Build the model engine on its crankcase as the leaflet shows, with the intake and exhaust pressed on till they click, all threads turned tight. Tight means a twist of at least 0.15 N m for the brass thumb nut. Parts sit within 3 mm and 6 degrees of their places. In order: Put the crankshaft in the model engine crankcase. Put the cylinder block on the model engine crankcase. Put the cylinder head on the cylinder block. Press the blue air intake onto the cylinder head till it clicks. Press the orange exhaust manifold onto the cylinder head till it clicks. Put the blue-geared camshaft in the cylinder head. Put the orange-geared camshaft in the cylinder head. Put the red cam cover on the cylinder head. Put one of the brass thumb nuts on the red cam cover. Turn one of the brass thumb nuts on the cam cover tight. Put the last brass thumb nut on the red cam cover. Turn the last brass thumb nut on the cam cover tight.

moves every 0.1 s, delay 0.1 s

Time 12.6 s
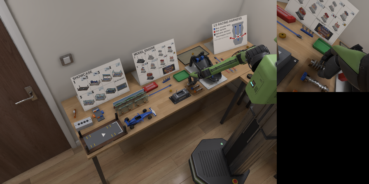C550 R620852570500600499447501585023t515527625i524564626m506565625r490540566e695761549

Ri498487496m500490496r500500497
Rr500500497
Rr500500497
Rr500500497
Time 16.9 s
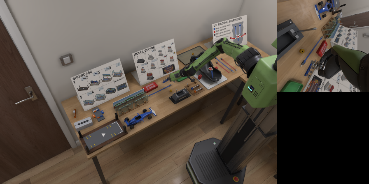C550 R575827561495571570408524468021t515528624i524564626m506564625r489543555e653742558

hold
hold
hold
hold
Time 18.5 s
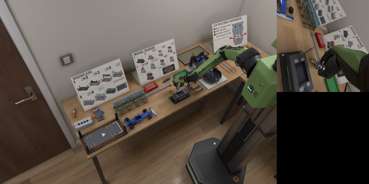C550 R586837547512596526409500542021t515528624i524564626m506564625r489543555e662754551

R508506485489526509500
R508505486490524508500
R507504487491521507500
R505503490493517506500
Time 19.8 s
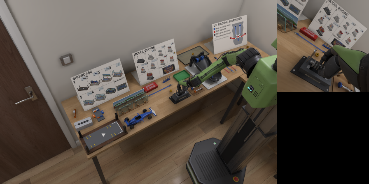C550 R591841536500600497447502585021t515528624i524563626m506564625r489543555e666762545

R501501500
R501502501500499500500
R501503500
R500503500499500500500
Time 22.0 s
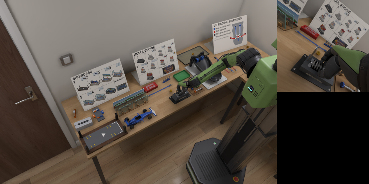C550 R591845536500600496446504584026t515524625i523565625m506567625r489543555e667764543

Rt500499500i501509500r501497507
Ri501506500r500499506
Ri501504500r500500504
Rm501500501r500500503
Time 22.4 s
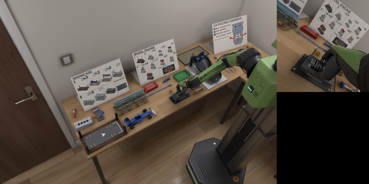C550 R591845536500600496446504584036t515521624i523572625m506571625r490540562e667764543

Ri501501501
Ri500497500
Rm500501501
R500502499i499497500
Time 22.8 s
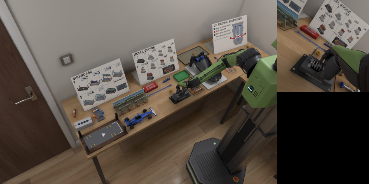C550 R591845536501600496447504584036t515522624i524575626m506571625r490540566e667764543

hold
Ri500498500m500502501
hold
Rt500504501i500499500m500496501
hold
Rt500505500
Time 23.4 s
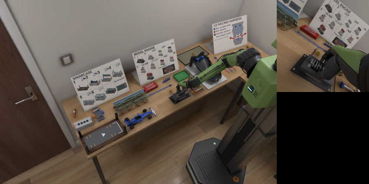C550 R591845537501600496447504584032t515524625i524573626m506569625r490540566e666764543

R500502499t500506500m500495500
Rt500501499m500495500
R499502499m500495500
Rt501506498i500496499m500499499
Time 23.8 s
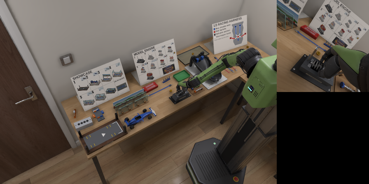C550 R590845536501600496446504584029t515525625i524573626m506565625r490540566e666764543

Rt501514497i500494499m500498499r500501498
R500501499t501519495i499492498m500497498r500500497
Rt501517496r500500497
Rt501514496i499491498m500494498r500500497
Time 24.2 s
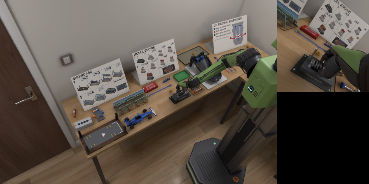C550 R590845536501600496447504584025t515529624i524572625m506565625r490540563e666764543

Rt502513497r500500497
hold
R501501498r500501497
hold
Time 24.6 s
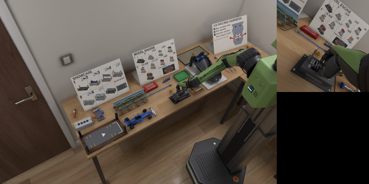C550 R590845536501600496447504584025t514529624i524572625m506566625r490540560e666764543

R501501497
R501501497500500500500r500501498
hold
R501501498
Rt502512497r500501499
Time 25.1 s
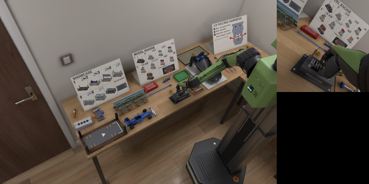C550 R590845536501600496447504585025t515529624i524573626m506566625r490542557e666764542

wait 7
R501500498
hold
Ri499490498m499491497
hold
hold
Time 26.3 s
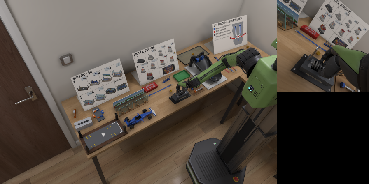C550 R590845536501600496447504584025t515529624i524573626m506566625r490543556e666764543

R501499498
R501498498
hold
R501498499
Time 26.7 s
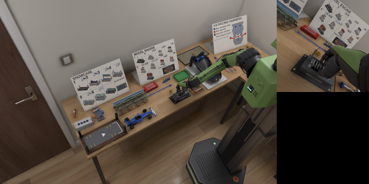C550 R590845536501600496447504584023t515529624i523569625m506566625r490543556e666764543

Rt502512497i500498500
hold
hold
hold
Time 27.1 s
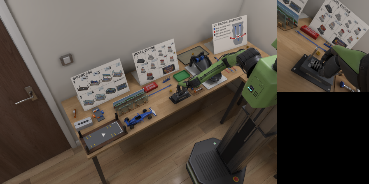C550 R591844536501600496447504584022t516529624i523567625m505566625r490543556e666764543

hold
R499499500
hold
hold
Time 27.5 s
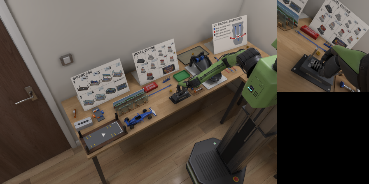C550 R591844536501600496447504584022t516529624i523567625m505566625r490543556e666764543

hold
Rt500506499i500499500m500496499
Rt501500500i500501500m500499500
Rt500499500i500502500m500501500
Rt500498500i500503500m500503500
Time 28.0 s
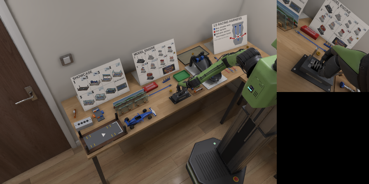C550 R590844536501600496447504584024t516528625i523567625m506566626r490543556e666764543

Rt500497500i500504500m500504500
Rt500496500i500501500r500500501
Rt500496500r500498505
Ri500500501r500499505
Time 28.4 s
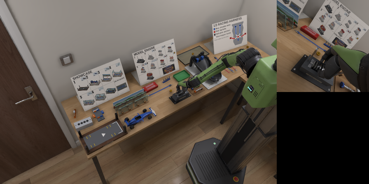C550 R590844536501600496447504584031t516524625i523571625m506570626r490543557e666764543

Rm501501500r500499505
Ri500501500r500499505
hold
Rr500499503
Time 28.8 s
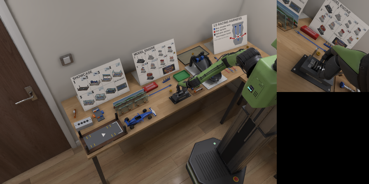C550 R590844536501600496447504584033t515523624i523571626m506571626r490541564e666764543

hold
R500493500501500501500
R500482502501500503500
R499475514505498503500
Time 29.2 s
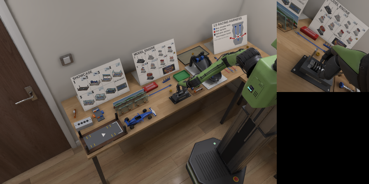C550 R590842536499600497447503584034t515523624i523571625m507571626r490540566e666763544

R498475531511495500500
R495476544515492496500
R492477550518491494500
R489476551518491494500
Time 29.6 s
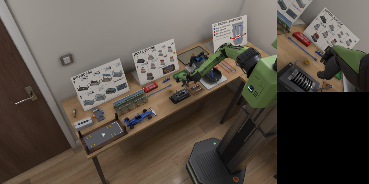C550 R589831551500599514439489579034t515523625i523571625m507571626r490540566e662750554

R486474550519491494500
R483471548519492493500
R480468545519492494500
R477465541519491494500
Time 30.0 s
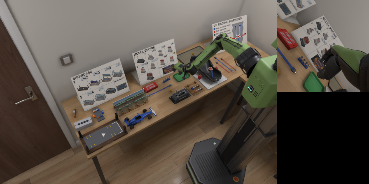C550 R582820574506591541428475565034t515523625i523571625m507571626r490540566e651735561

R475463538519491494500
R474462533518492494500
R473462528517493495500
R479471519513495496500
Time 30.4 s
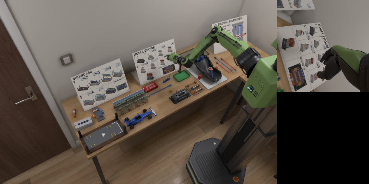C550 R571803591507576565418467547034t515523625i523571625m507571626r490540566e639722563

R490485509506497498500
R498496502
hold
hold
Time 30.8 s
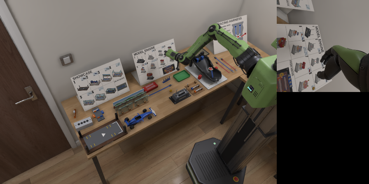C550 R567797595506570571415465541034t515523625i523571625m507571626r490540566e634717562

hold
hold
B505500503
B513500507
B523500513
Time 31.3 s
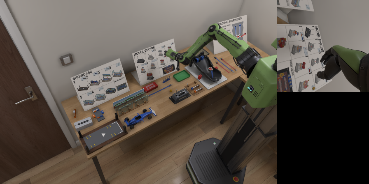C550 R566797594506570571416465541034t515523624i523571625m507571626r490540566e633717562

B532501519
B540501524
R497500498 B548501527
B554502529
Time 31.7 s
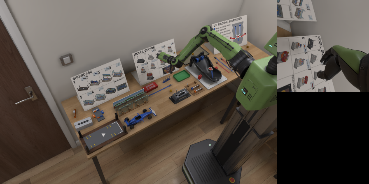C550 R547797584502570571414465536034t515523624i523571625m507571626r490540566e615716555

B559502533
R499499498 B564502533
B568502535
B569503537
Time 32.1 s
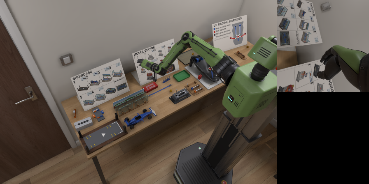C550 R511797561495570571411465528034t515523624i523571625m507571626r490540566e582717538

B569503537
B568502534
B565502532
B561502532
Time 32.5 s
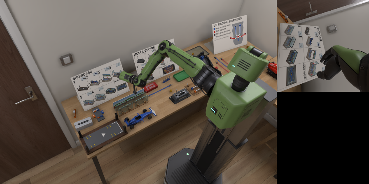C550 R470797529488570570408466518034t515523625i523571625m507571626r490540566e544717515

B556502530
B550502526
R502499501 B543501522
B535501517
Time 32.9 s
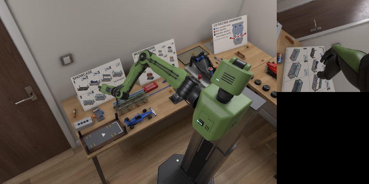C550 R440797499481570569407466509034t515523625i523571625m507571626r490540566e515717492

B526501513
R502499502 B517501509
B508500503
hold
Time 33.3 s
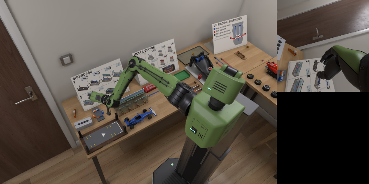C550 R427797484478570568406466505034t515523624i523571625m507571626r490540566e502717481

hold
hold
hold
hold
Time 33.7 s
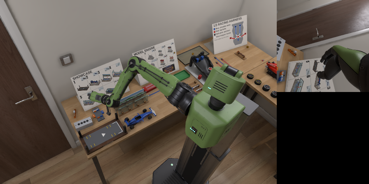C550 R427797485478570568406465505034t515523624i523571625m507571626r490540566e501717480

hold
hold
hold
hold
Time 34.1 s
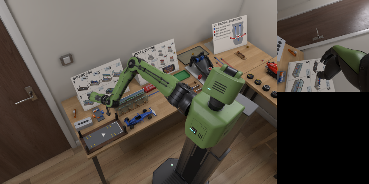C550 R427797484478570568406465505034t515523625i523571625m507571626r490540566e501717480

hold
hold
hold
hold
